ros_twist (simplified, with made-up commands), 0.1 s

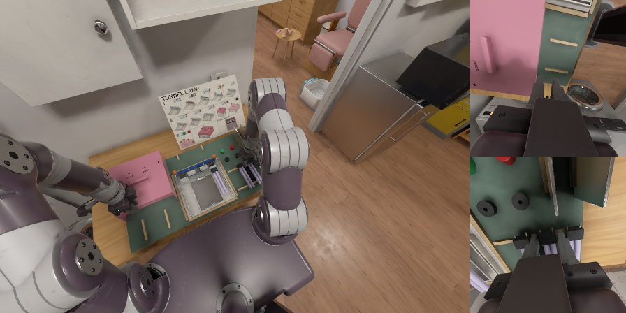R 391 -312 46, -1 0 -100, -1 -100 0, 39. L 351 212 178, 0 0 -100, -100 1 0, 18. Base. Camera 5 -32 830, 48 -25 -84, -45 -89 0

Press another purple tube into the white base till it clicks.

right_twist: {linear: {x: 0.000, y: 0.000, z: 0.000}, angular: {x: 0.00, y: 0.00, z: 0.00}}
right_gripper: {position: 0.039}
left_twist: {linear: {x: 0.000, y: 0.000, z: 0.000}, angular: {x: 0.00, y: 0.00, z: 0.00}}
left_gripper: {position: 0.018}
cmd_vel: {linear: {x: 0.000, y: 0.000}, angular: {z: 0.00}}
